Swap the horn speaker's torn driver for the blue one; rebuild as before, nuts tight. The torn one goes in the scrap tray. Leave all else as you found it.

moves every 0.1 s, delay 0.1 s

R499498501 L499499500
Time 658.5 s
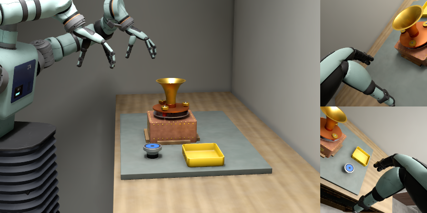C515 R452553584500600500599500488081t513490603i518589604m503590605e374520536 L480561684500600500401500512081t513510603i518411604m503410605e435541755

B505500505
L499498501 B516499516
B530499530
R506502500 B541499541
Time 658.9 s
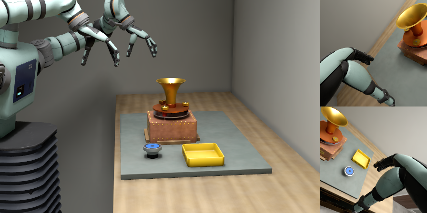C515 R460552589500600500600500493081t513490603i518589604m503590605e388519537 L483560689501600500400501507081t513510603i518411604m503410605e438542758

B547499547
B547499547
B541499541
B530499530
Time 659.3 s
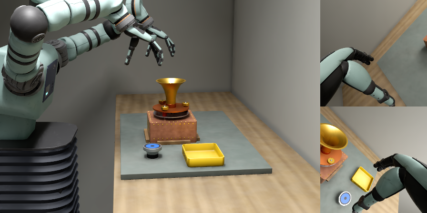C515 R493554603499600500600501507081t513490603i518589604m503590605e423520542 L501562706499600500400499493081t513510603i518411604m503410605e443541767

B515499516
hold
L493496498
hold
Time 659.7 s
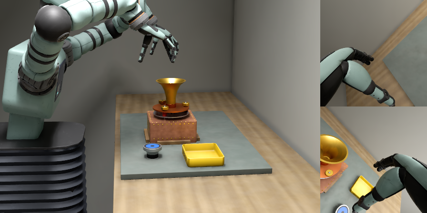C515 R495552607500600500600500510081t513490603i518589604m503590605e430520543 L500560710500600500400500490081t513510603i518411604m503410605e443541770

hold
hold
hold
hold
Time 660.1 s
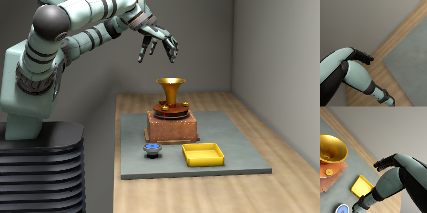C515 R497553607499600500600501510081t513490603i518589604m503590605e430520543 L502561710499600500400499490081t513510603i518411604m503410605e443541769

hold
hold
hold
hold
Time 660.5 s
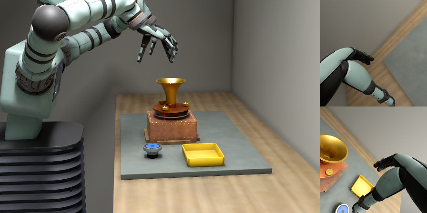C515 R495553606500600500600500510081t513490603i518589604m503590605e430520543 L501561709500600500400500490081t513510603i518411604m503410605e443541769

Ri501500500
Rm501500500
Ri502500500m502500500
hold
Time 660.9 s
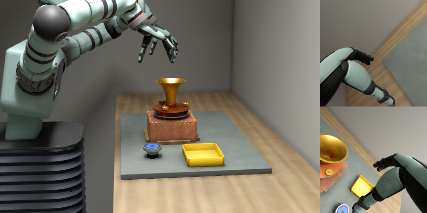C515 R496553607500600500600500510081t513490603i519589604m504590605e430520543 L502561710500600500400500490081t513510603i518411604m503410605e443541769

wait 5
Li501500500
Lm501500500
Li502500500m502500500
hold
hold
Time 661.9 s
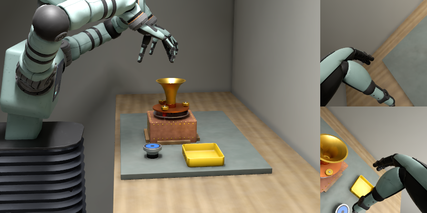C515 R496553607500600500600500510081t513490603i520589604m505590605e430520543 L502561710500600500400500490081t513510603i520411604m505410605e443541769

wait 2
R493505502500505500500t500501500i500497501m500499500 L499502493495500499500t500499500i500503501m500501500
R487513504500511500500t500506501i500491501m500493500e505503500 L500506485489500499500t500494501i500509501m500507500
R482520505500516499500t500511501i500486501m500488500 L500510477483500499500t500489501i500514501m500512500
R479526507500520500500t500515501i500488500m500488500 L501514470479500498500t500485501i500512500m500512500
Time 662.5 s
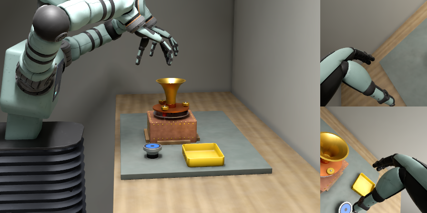C515 R492557607500600500600500498078t513493604i520582606m505586605e431520543 L502563704501599489400500490078t513507604i520418606m505415605e445545770

R477528508500522500500t500513500i500490500m500488500 L501518464474500498500i500504500m500511500
R477527507500522500500t500512500i500489500m500488500 L501521459470500497500t500488500i500504500m500506500
R480522506500518500500t500512500i500489500m500488500 L502523456468500497500t500499500i500502500m500501500
R485516504500513500500t500505500i500496500m500493500 L502524454468500497500t500493500i500503500m500503500e508558492
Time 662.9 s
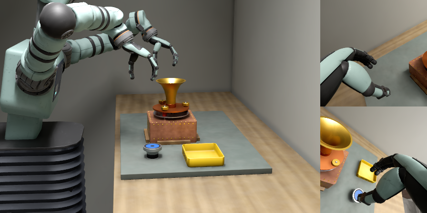C515 R483570610501600500594499467047t513509605i520568606m505570605e436517548 L504572687505587451400500490053t513492605i520426606m505427605e448561769

R492508502500507501500t500504500i500496500m500495500 L502524454468500497500t500502500m500502500e507566485
Rt500499500i500499500m500499500 L501523454468501497500t500501500
Rt501511499i500493499m500494499 L501521459472500497500
Rt500501500i500499500m500498500 L501518465476500498500
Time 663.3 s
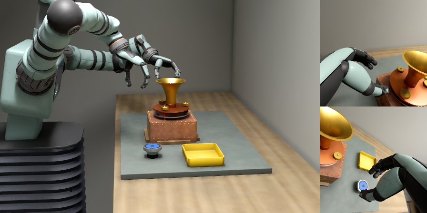C515 R480573611500600500591500458037t513514605i520563606m505564605e438516550 L505581665507555417400500491051t513492605i520428606m505428605e450589761

Rt500509498i500495499m500495499 L500514473481500498500
Rt499498500i500502500m500501500 L499510481486499498500
L499505490492499499500
hold
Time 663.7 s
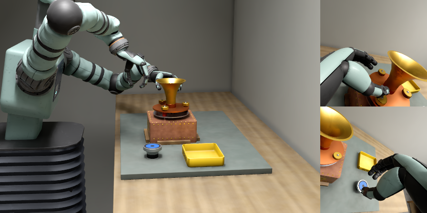C515 R480573611500600500591500458029t513519604i520560605m505561605e438516550 L506587654509532406400500491052t513492605i520428606m505428605e447605753

hold
Rt500499500
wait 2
R498498501 L498498500
L498497500
R498498501
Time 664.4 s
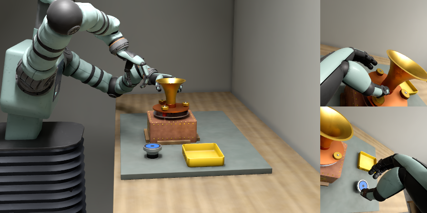C515 R480573611500600500591500458033t512517604i520562605m505562605e438516550 L506587654509531405400500490052t513492605i520428606m505428605e447605752

hold
hold
L500501490
L501505480
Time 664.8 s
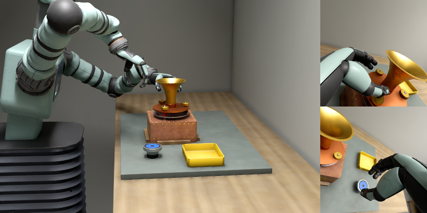C515 R480573611500600500591500458033t512517604i520562605m505562605e438516550 L506586654509531405400500490052t513492605i520428606m505428605e447605752

L502507476
L501507475
L501506479
L500504484t500499500i500502500m500503500
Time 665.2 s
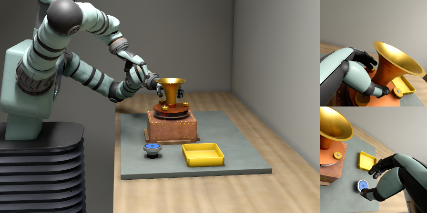C515 R480573611500600500591500458033t512517604i520562605m505562605e438516550 L508590642509531405400500490052t513492605i520428606m505428605e450609741

L499501492t500496500i500504500m500505500
Lm500505500
L499498501t500496500i500504500m500505500
Lt500496500i500505500m500505500
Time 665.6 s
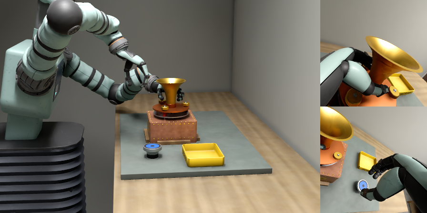C515 R480573611500600500591500458033t512517604i520562605m505562605e438516550 L508591640509531405400500490043t513489605i520432606m505434605e450610739

Lt500496500i500505500m500505500
Lt500496500i500505500m500505500
Lt500496500i500506500m500505500
Lt500495500i500506500m500499500
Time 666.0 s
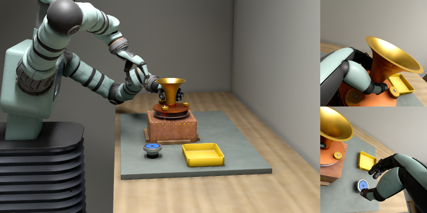C515 R480573611500600500591500458033t512517604i520562605m505562605e438516550 L508591640509531405400500490034t513485605i520438606m505439606e450610739

Lt500495500i500501500m500499500
Lt500499499i500502499m500502499
Lt500495499i500505499m500505499
Lt500490497i499509498m500507498
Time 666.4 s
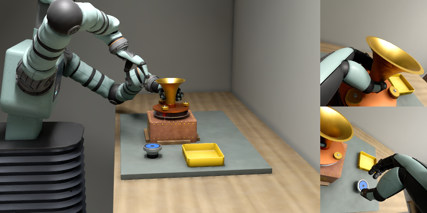C515 R480573611500600500591500458033t512517604i520562605m505562605e438516550 L508591640509531405400500490031t513483604i520439606m505439605e450610739

Lt501486497i499509498m500508498
hold
hold
L498493501
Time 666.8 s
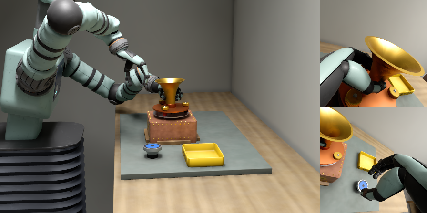C515 R480573611500600500591500458033t512517604i520562605m505562605e438516550 L508591640509531405400500490029t513482604i520441605m506440605e450610739

L498488501
L499485500e507489502
L499484501
L498479503
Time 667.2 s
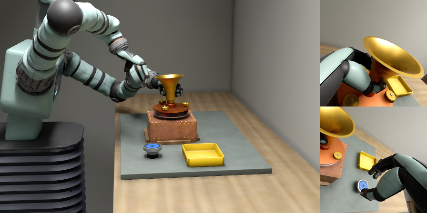C515 R480573611500600500591500458033t512517604i520562605m505562605e438516550 L508586640509531405400500490029t512482604i520441605m506440605e452606739

L498475507
L497478520
L495484535
L492489547
